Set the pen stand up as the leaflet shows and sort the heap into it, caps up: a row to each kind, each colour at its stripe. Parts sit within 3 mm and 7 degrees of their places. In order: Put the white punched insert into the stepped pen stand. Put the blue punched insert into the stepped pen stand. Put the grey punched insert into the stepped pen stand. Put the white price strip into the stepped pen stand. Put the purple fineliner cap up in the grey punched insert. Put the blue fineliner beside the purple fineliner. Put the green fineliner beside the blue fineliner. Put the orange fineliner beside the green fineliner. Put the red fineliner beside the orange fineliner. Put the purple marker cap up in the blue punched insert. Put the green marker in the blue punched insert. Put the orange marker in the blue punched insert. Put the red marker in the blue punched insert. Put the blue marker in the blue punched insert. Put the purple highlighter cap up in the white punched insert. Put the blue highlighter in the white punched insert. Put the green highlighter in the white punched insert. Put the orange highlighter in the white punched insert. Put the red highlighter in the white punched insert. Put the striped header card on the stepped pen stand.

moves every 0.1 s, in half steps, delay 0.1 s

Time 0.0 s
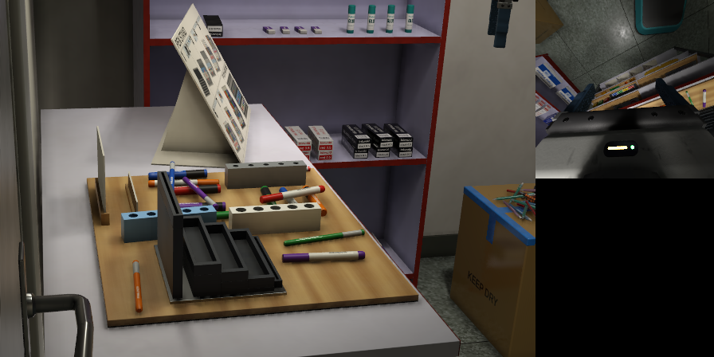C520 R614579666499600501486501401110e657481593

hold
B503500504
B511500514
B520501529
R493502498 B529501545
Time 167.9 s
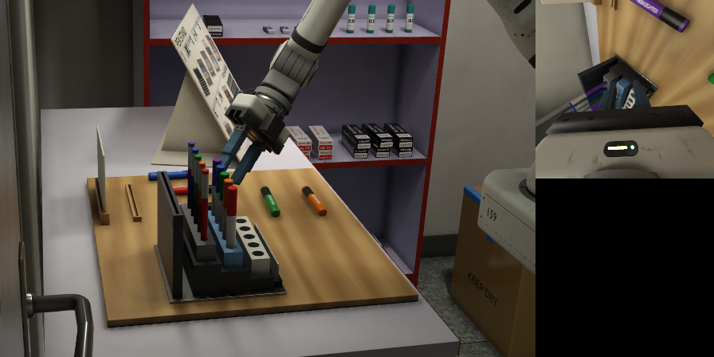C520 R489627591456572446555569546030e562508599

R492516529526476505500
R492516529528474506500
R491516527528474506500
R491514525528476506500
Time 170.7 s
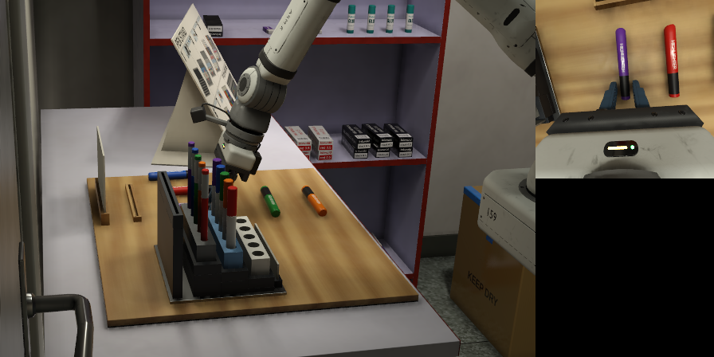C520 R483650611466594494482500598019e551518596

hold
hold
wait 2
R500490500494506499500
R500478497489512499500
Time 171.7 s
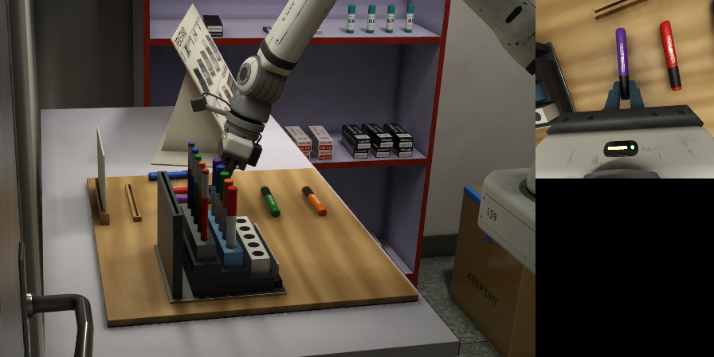C520 R483645609467593485497515599016e554516597

R505480484472526494500
R505480484474526495500
R505480484474526495500
R507478482475526494500
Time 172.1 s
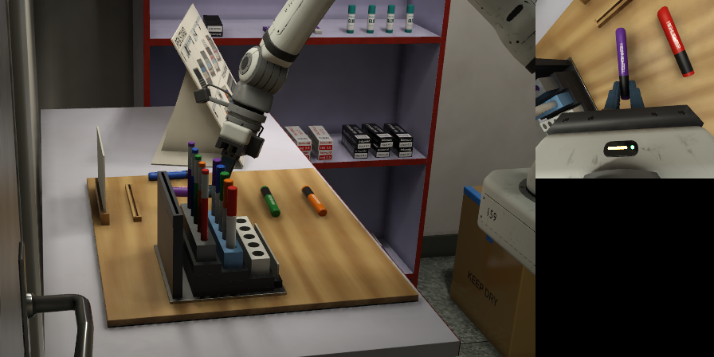C520 R484640606467590473517534592016e556514598

R505476481475526494500
R507476480474526495500
R507478480474526495500
R507478480472526494500
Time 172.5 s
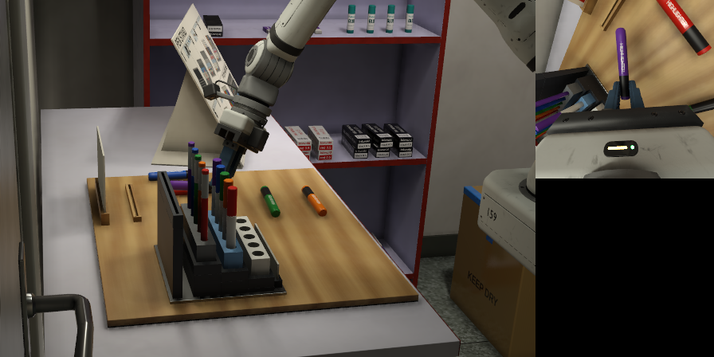C520 R486635602464585463536550579016e558512599

R507476477472526494500
R507476477475526494500
R507476477475526494500
R507476477474526495500
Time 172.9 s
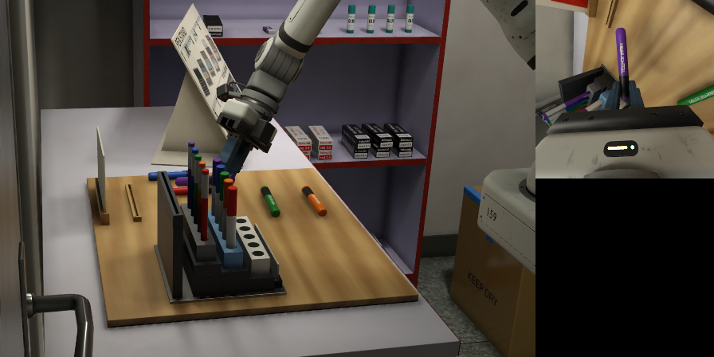C520 R487630597459579454553562558016e561509599

R507476477474526495500
R507476477474526495500
R509478475475526494500
R509478475475526494500
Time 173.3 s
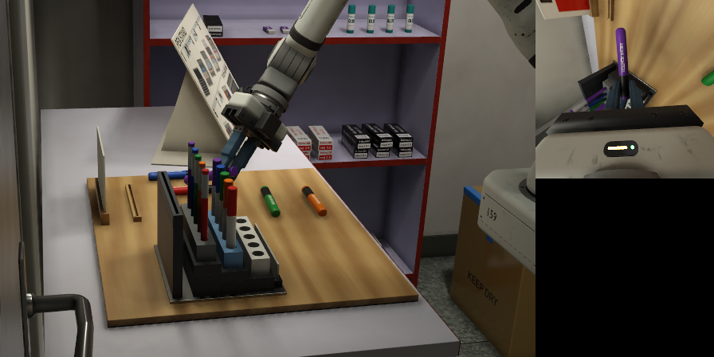C520 R489625591452571448565569533016e563507598

R507478477474526495500
R507478477474526495500
R507478477474526495500
R507478477474526495500
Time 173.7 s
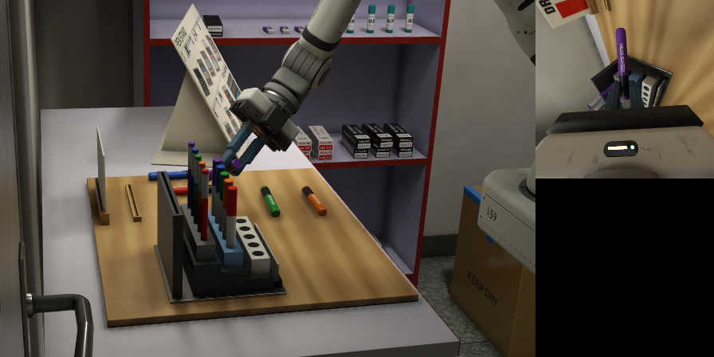C520 R490620586444562445572570505016e566504597

R507480477475526494500
R506482478475524494500
R506482478474524495500
R507484480474526495500
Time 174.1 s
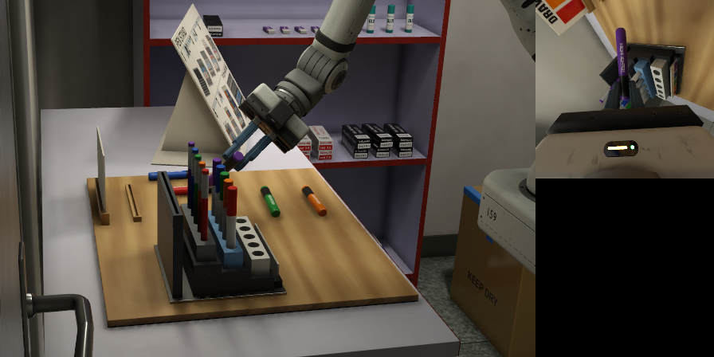C520 R492616581436554445573565478016e567502595

R507484480474526495500
R507486482475526494500
R505486484475526494500
R505488484474526495500
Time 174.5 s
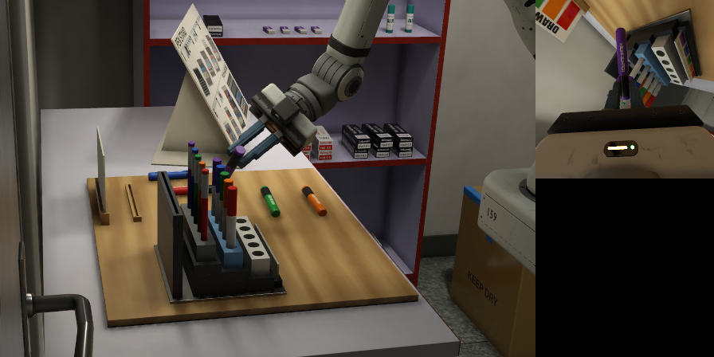C520 R493613577427546449568555452016e569500592

R505490484474526495500
R505492486474526495500
R505492486475526494500
R506494488475526494500
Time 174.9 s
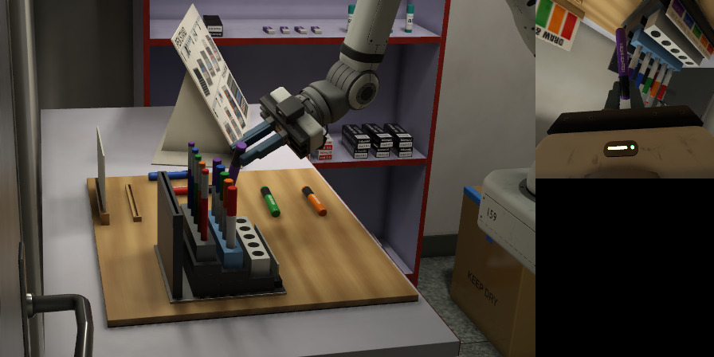C520 R494611574419539456558540429016e568499588

R504496489474526495500
R503498490474526495500
R502500493475526494500
R504502495475526494500
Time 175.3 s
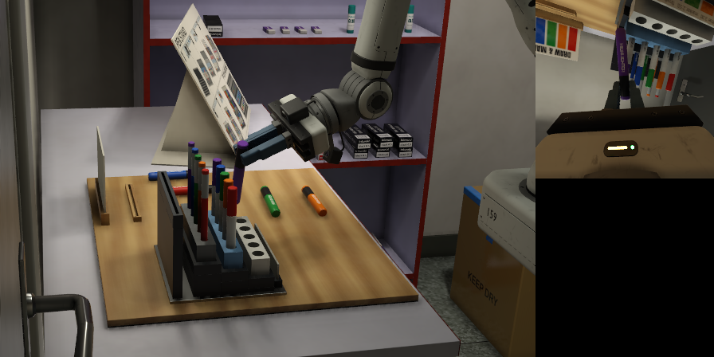C520 R495610571413535465543522413016e567499585

R502504496476524496500
R500506497479522496500
R502508499484516495500
R502508499488512497500
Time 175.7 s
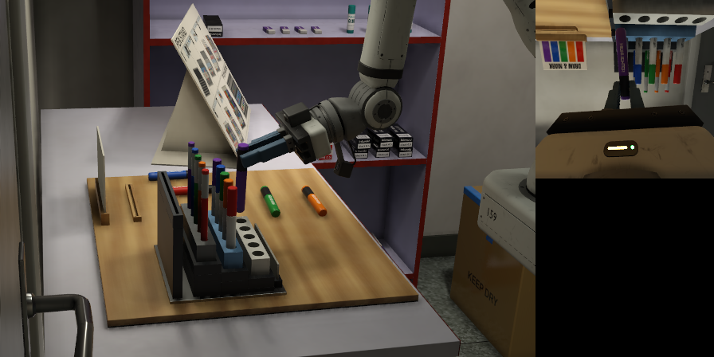C520 R495611571409533475528505404016e564500581

R500506500
hold
hold
hold
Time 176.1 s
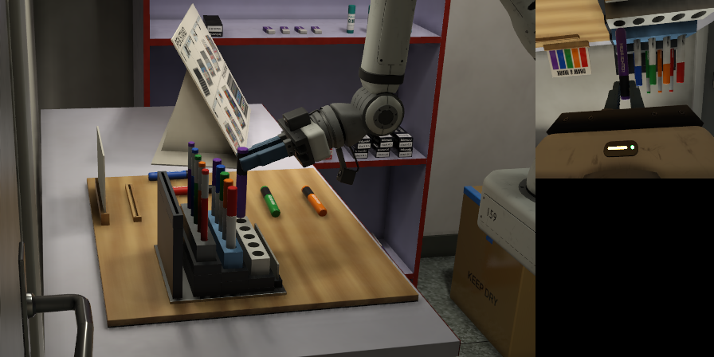C520 R495612571408533477524501403016e563501581

R500506500
R500512500
R500518500
R502524499
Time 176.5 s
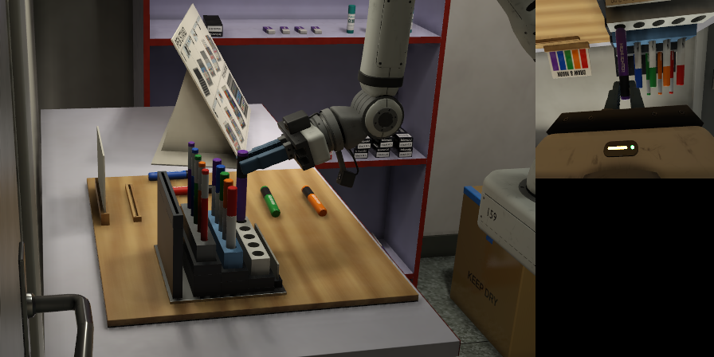C520 R495615571408533477524501403016e561503581

R502534499
R500542500
R498538501
R501530502501500502510
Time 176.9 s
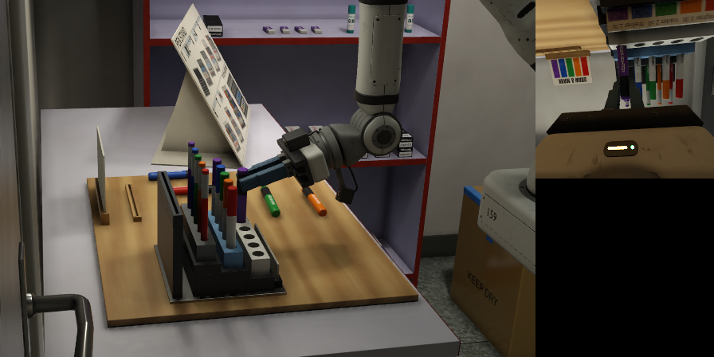C520 R495623571408533477524501403016e554511583

R503516500503500500505
hold
R500500500
hold
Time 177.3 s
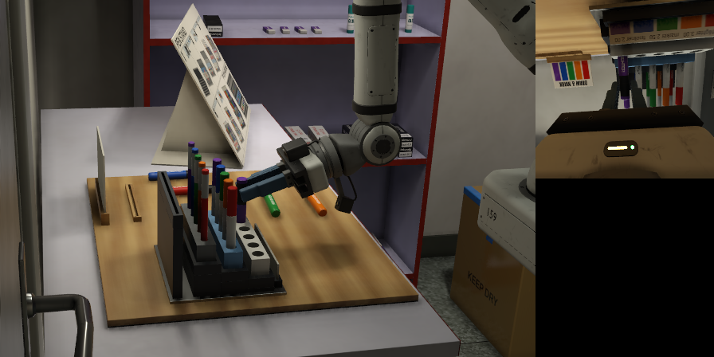C520 R495625571408533478524502403021e552513583

hold
hold
R515492503498502497500
R527484509495506494500
R525482519491514489500
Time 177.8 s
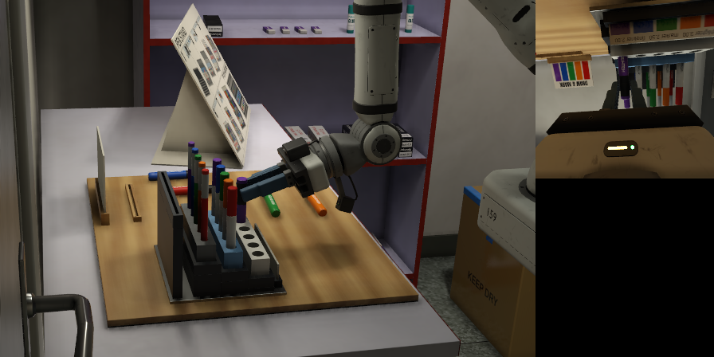C520 R497624571409535478523500403021e554510584

R511488524487522483509
R502490529484526479500
R499490531483528481500
R496488534482528483500
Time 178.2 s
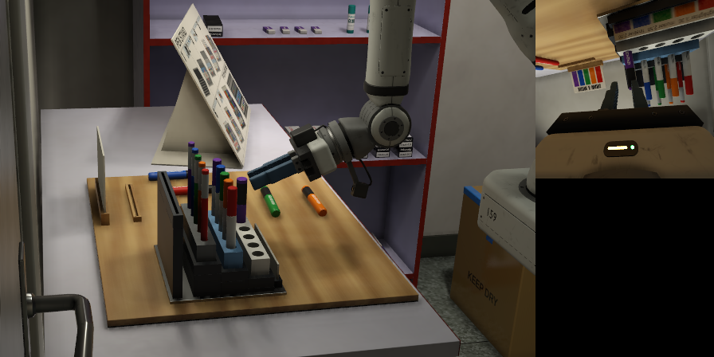C520 R499622576411543487509490401028e560504582

R491488537482528486500
R488488540483530488500
R489490541481532489500
R486490541481532489500
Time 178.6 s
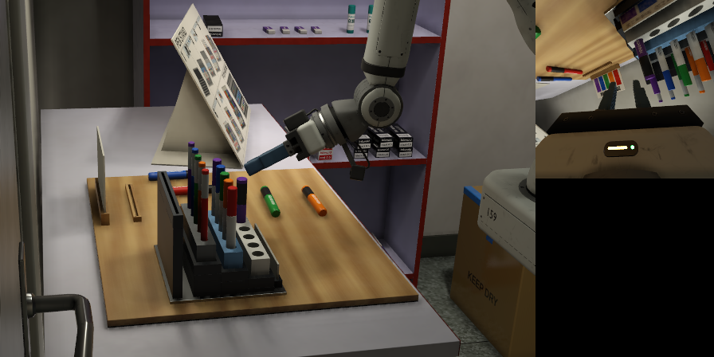C520 R497619585415552501483474405030e568497580

R486490544481530492500
R486490544481530495500
R483490543481530495500
R481490545481530495500
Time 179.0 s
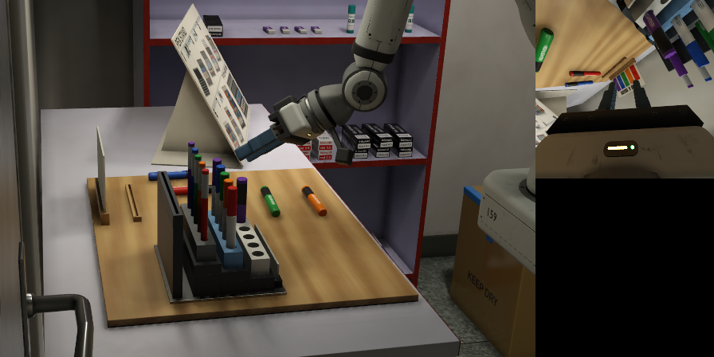C520 R494617595420558512460462417030e572495580

R481490545481532495500
R481492545479532496500
R483494543479530496500
R483496543478530497500
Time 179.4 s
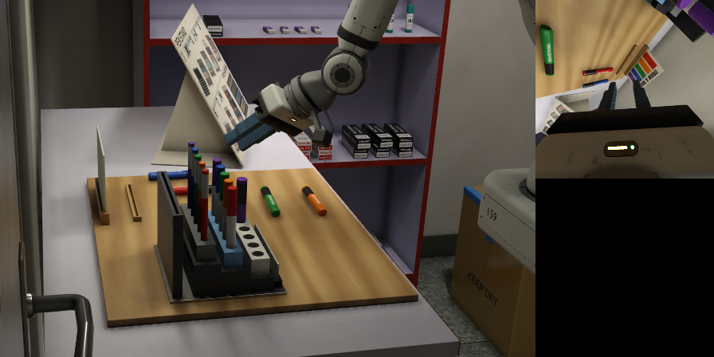C520 R490615605425563521441452435030e573494582

R480496543479530499500
R480496543479530499500
R482496542479530499500
R482498542477530500500
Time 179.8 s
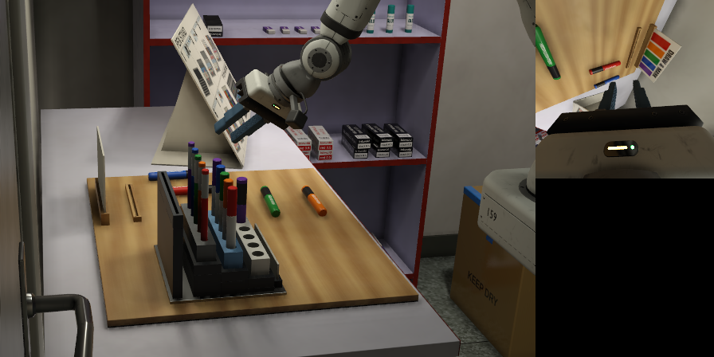C520 R486614614432568526428444459030e572495584

R481500540477528500500
R481500540477528500500
R481502540477528500500
R482502539477528500500
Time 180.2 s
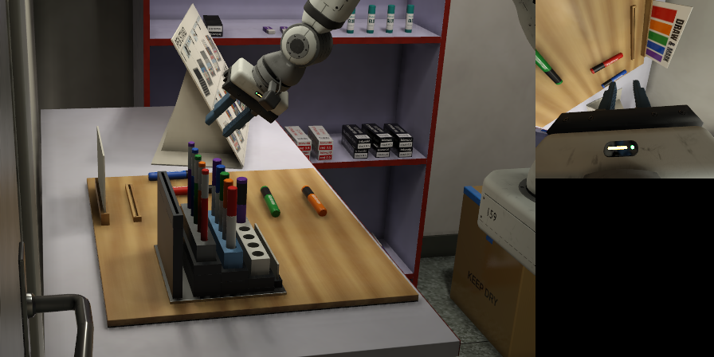C520 R482614622437573527423439483030e571497587

R481504537477528500500
R481506537476528501500
R481508535476528501500
R483510533476528501500
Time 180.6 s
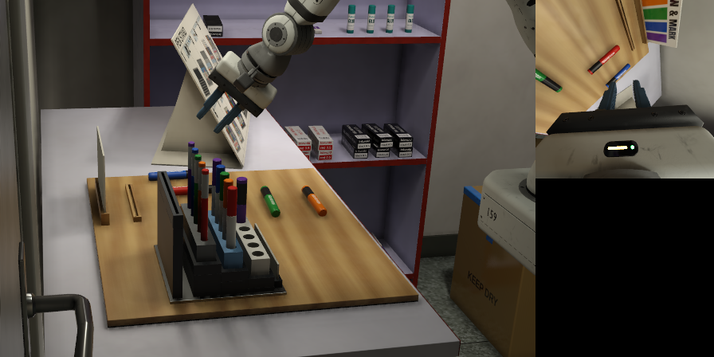C520 R478615631443578526422439514030e567501592

R483510533476528501500
R483510531476526501500
R483512531476526501500
R484516528474526500500
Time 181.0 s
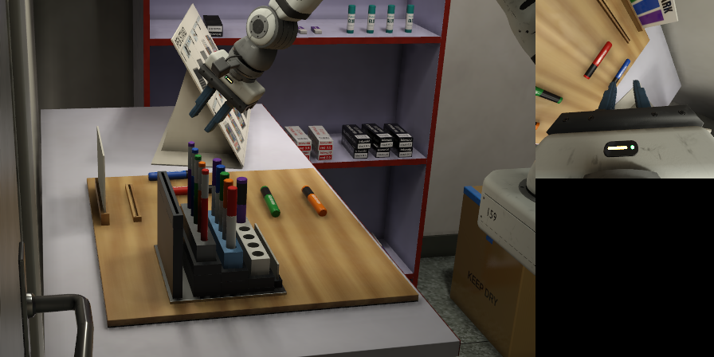C520 R474618638448582522429443541030e564506597

R484516525473526501500
R486518524473526501500
R487520523474524500500
R486522521474524500500
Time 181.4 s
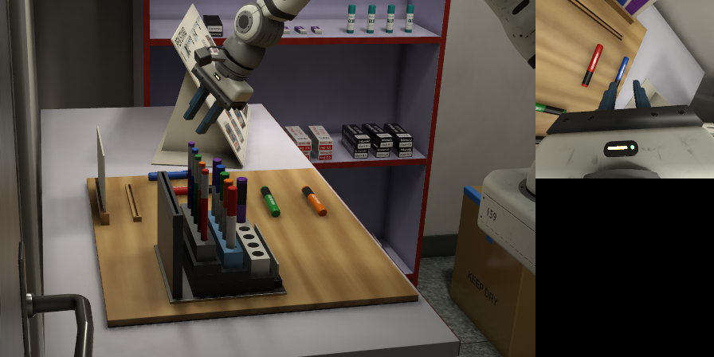C520 R471622644451586515439454565030e560512602

R487524520472524499500
R491526517472524499500
R491528515473524498500
R491530512472524496500
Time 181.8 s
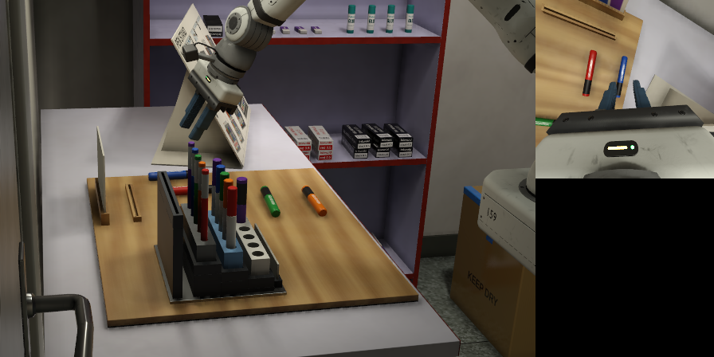C520 R468628648454589505453471583030e557519608

R493534510470522498500
R495538506473520498500
R496540505476516496500
R497540502482512496500
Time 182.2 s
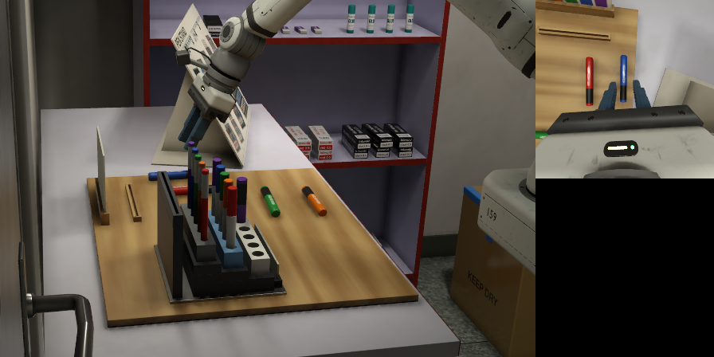C520 R467634650456589495465488593030e555526613

R498536501488510497500
R500522500493506498500
hold
hold
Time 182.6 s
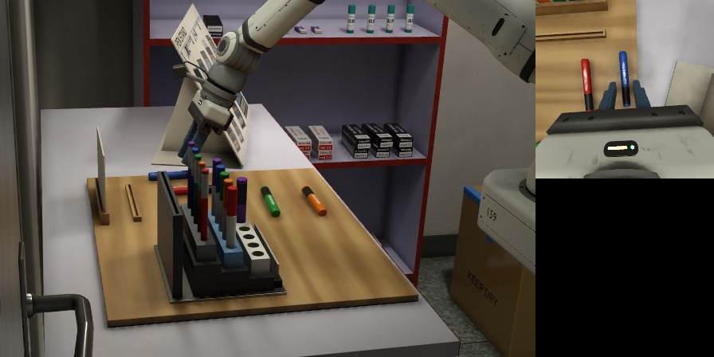C520 R466642650457590488472499596030e552533616

hold
hold
R500518500
R500534500
R500536500
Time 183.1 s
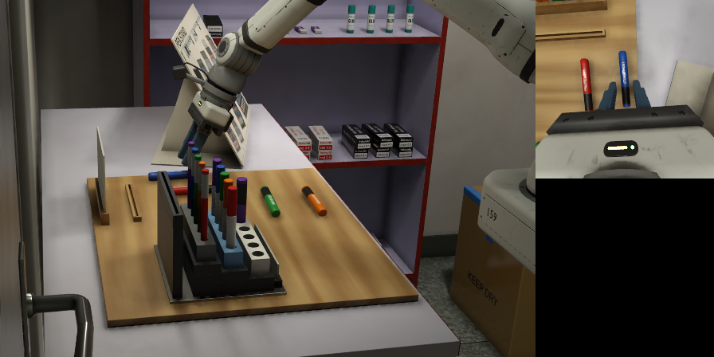C520 R466644650457590489472499596030e551535617

R502528499498500501471
R502516499
hold
hold
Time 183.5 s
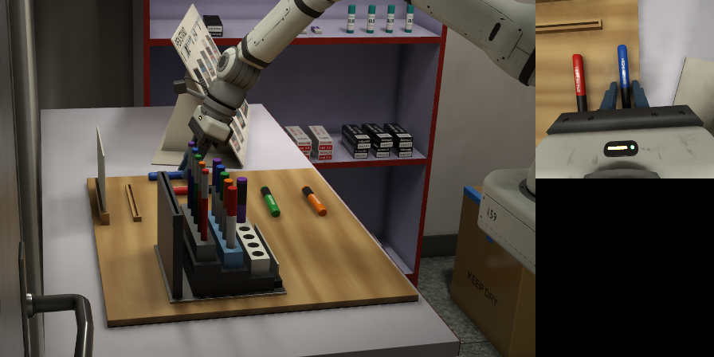C520 R466649650457589488472500596017e550537618

R500500500
hold
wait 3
R515484493500500497500
R531466484499498496500
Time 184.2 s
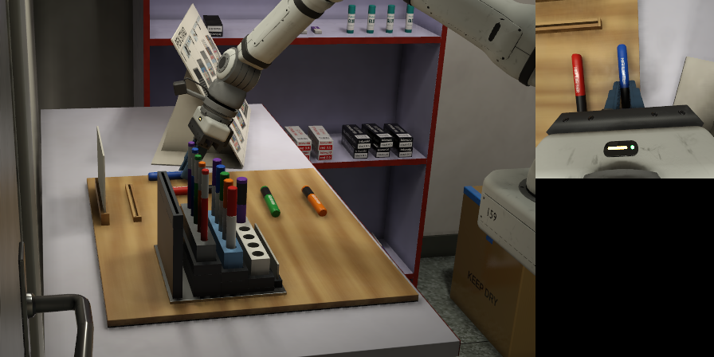C520 R467649650457590488472500596016e551536617

R550458469504494495500
R563462461511486494500
R556470462518478494500
R543478467522474496500
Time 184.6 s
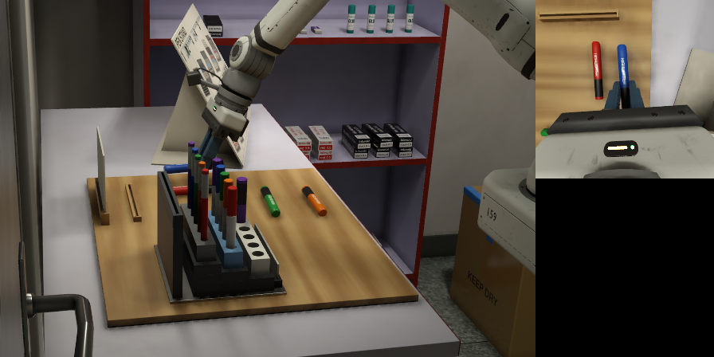C520 R478641644461592490465495594016e557522612

R531484471523472497500
R526484472524472499500
R524484472524472499500
R521484471523472500500
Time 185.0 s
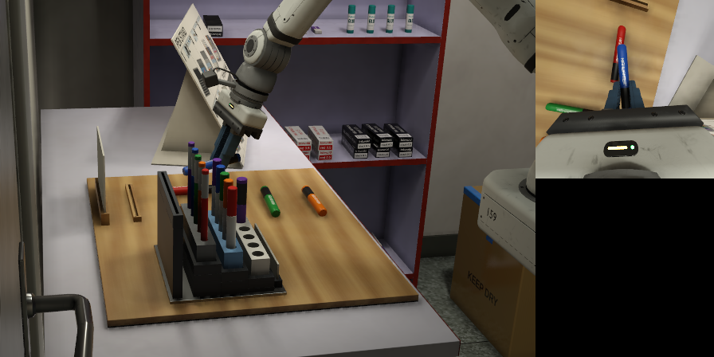C520 R484637637464593499447480582016e560513605

R518484471523472500500
R517484469522472499500
R515486471520472500500
R512486470521470501500
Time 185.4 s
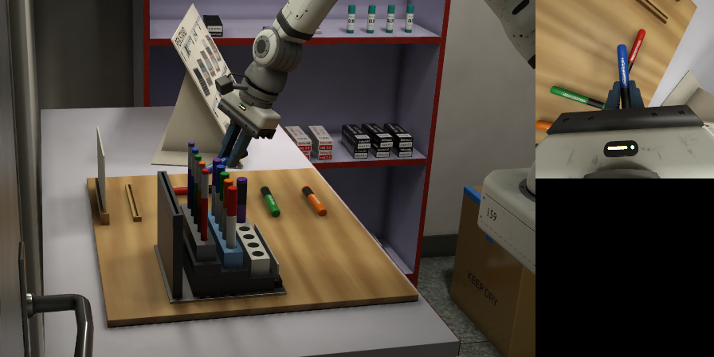C520 R488634630463593508431467564016e563508598

R512488470521470501500
R511488469521470501500
R511488469521470501500
R510488467518470501500
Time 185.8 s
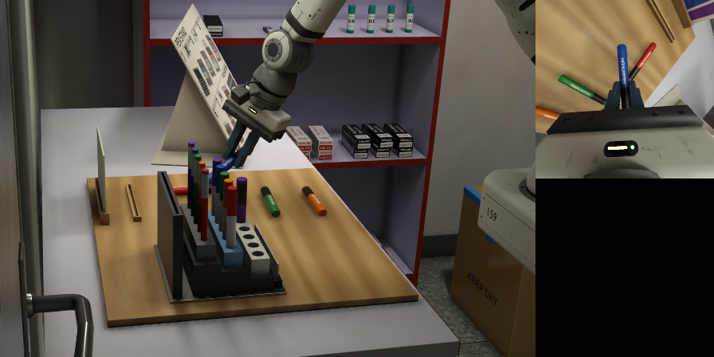C520 R491631624460590514419458541016e565503593

R510488467518470501500
R510488467520470503500
R510488467520470503500
R509490465520470503500
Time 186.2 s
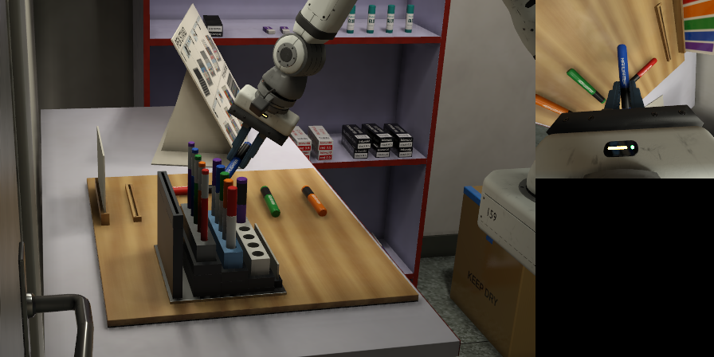C520 R493629616455588518413453514016e568500587

R509492465520470503500
R509490465520468503500
R510490464518468504500
R512492463518470504500
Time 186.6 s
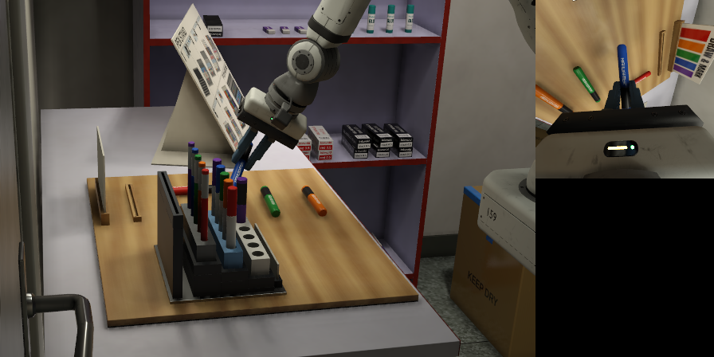C520 R495627609449584519414451486016e570497583

R512492463518470504500
R512494463518468504500
R512494463518468504500
R512492463518470504500
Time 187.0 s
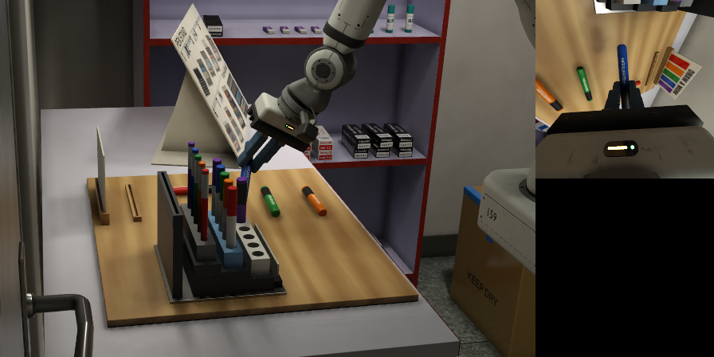C520 R498625600442580518422452460016e571495579

R513492462518470504500
R513494462516468505500
R512494463516468505500
R511494461518468507500
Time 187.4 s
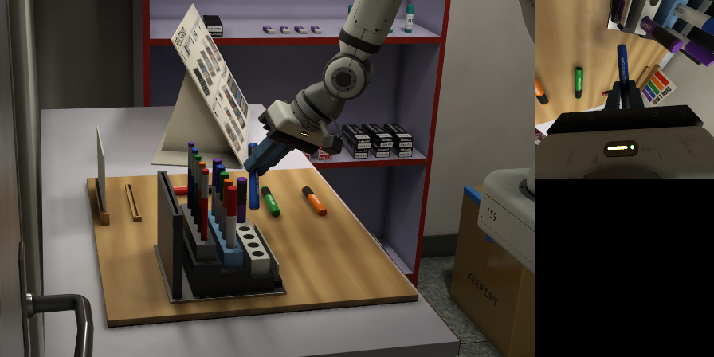C520 R500624592436575514436457436016e573494576

R511494461518468507500
R509492463516470508500
R509492463516470508500
R506492462517468509500
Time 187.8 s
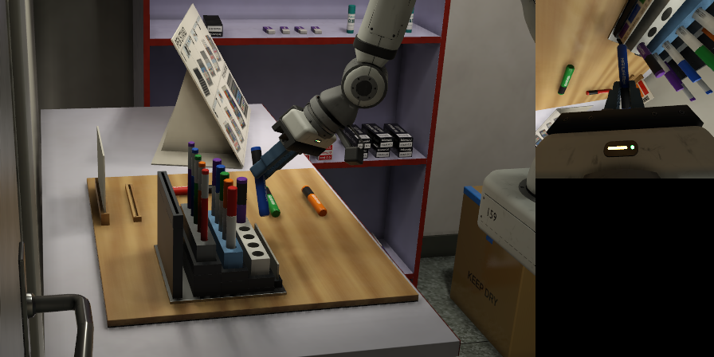C520 R502622584429570508455464418016e573493574

R505492464516468511500
R503492465517470512500
R499490466515470513500
R496490465515470513500
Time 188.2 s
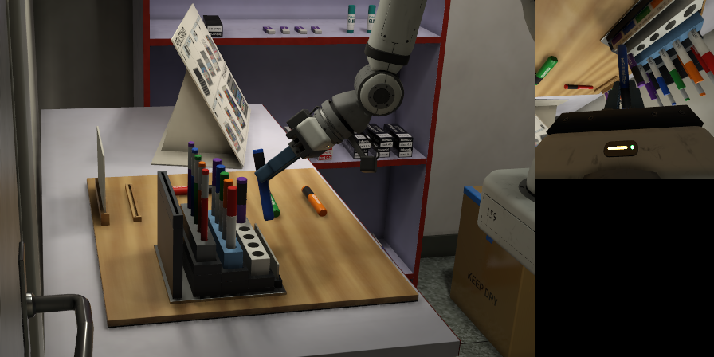C520 R503621577424565501475473407016e573493573

R494490469517472515500
R490490470516472518500
R486490473516472518500
R485490474515474519500
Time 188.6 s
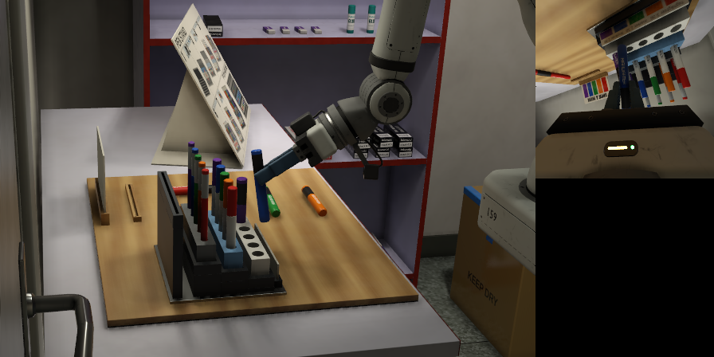C520 R501618569417555490502485401016e569496573

R483492478515476519500
R484496482513478517500
R489502489510484513500
R492506493506488508500
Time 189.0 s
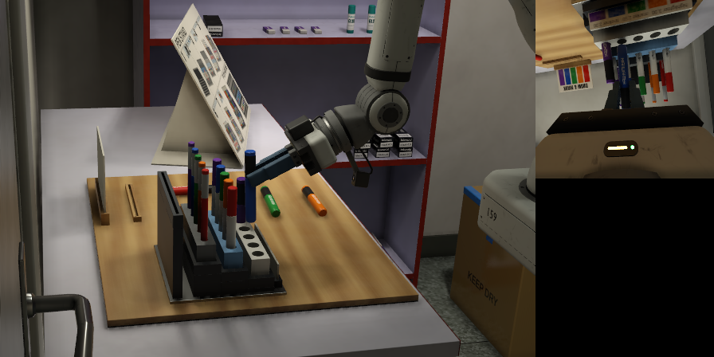C520 R498617564413545481520498402016e564500574

R496504495504494505500
R499500498
hold
hold
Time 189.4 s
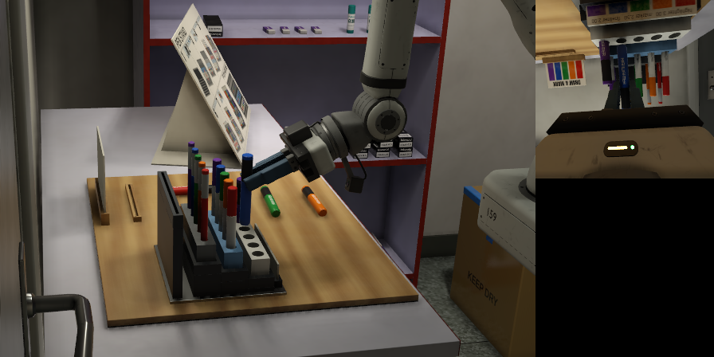C520 R497618563412543479524501403016e563501574

R498506501
R499514498
R499518498
R500522500
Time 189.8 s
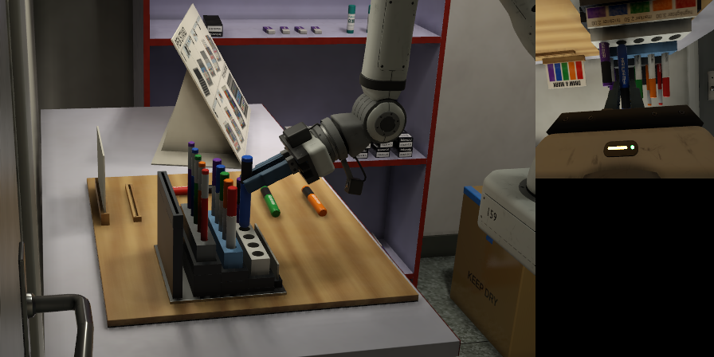C520 R497620563412543479524500403016e560503574

R501534502
R501542502
R500540500
R500530500502500499510
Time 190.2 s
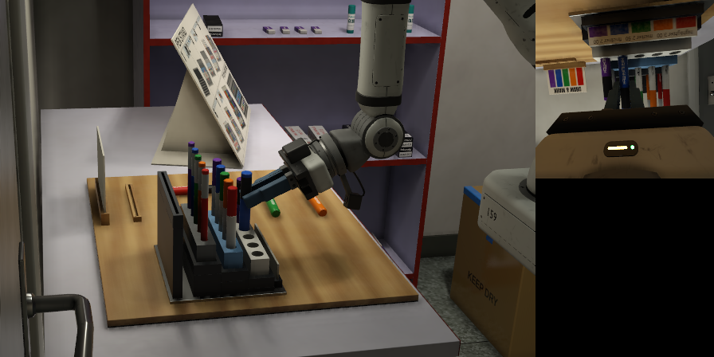C520 R497627563412543479524500403016e553510576

R500516500502500499506
R500504500500500500500
hold
hold
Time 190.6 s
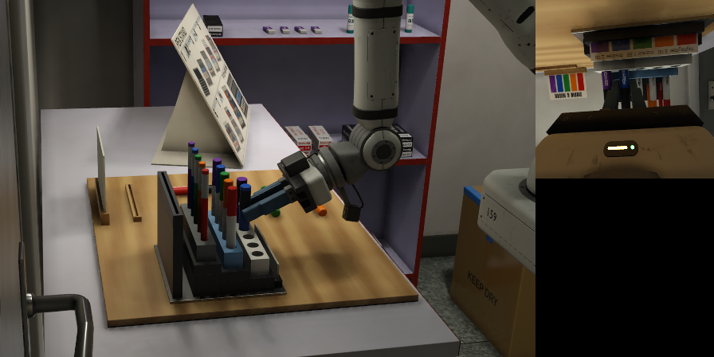C520 R497630563413544479524501403022e551512576

hold
R515490503500502497500
R529482511501504494500
R529486521503508485500
R519494528505514474508
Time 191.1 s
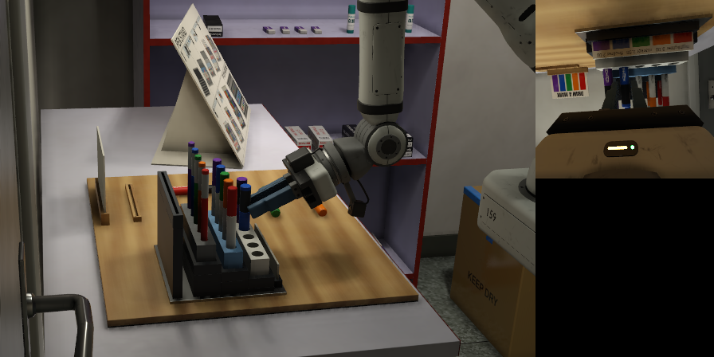C520 R500628564413545480522501403022e554509576

R514498532502520470500
R514498537501522469500
R510500543500524470500
R509502544499524473500
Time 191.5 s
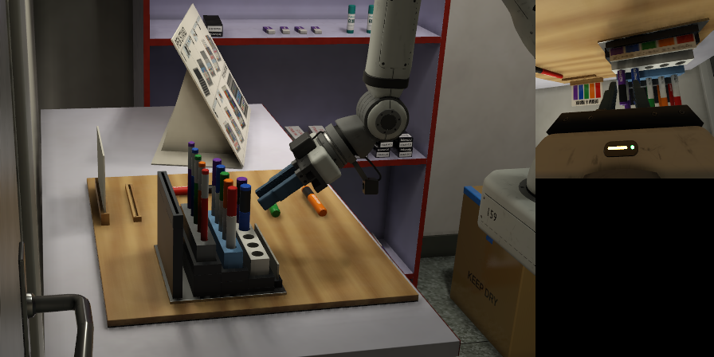C520 R504628573424565494507499400030e567498574

R507504545498526474500
R507502548496526475500
R505502549494526476500
R505504549493528478500
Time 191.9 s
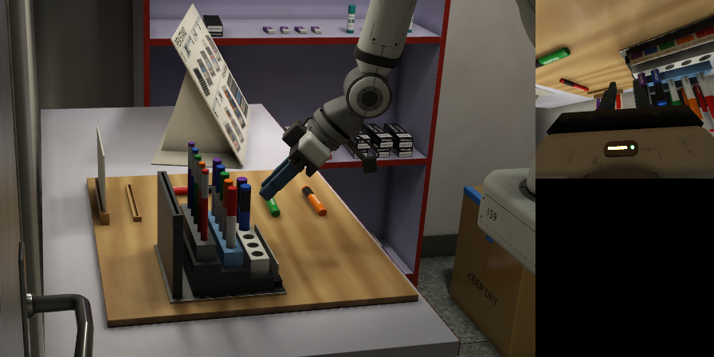C520 R506628583438578505487496401030e572494576

R504506548490528477500
R504506548490528477500
R504504548491528479500
R503506546490528480500
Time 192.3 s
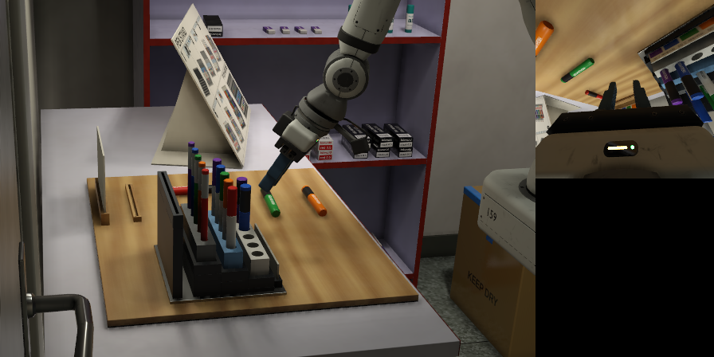C520 R506630593454588510466493406030e572494579

R503506546487528480500
R501508547487526480500
R501506547485526481500
R501506544485528481500
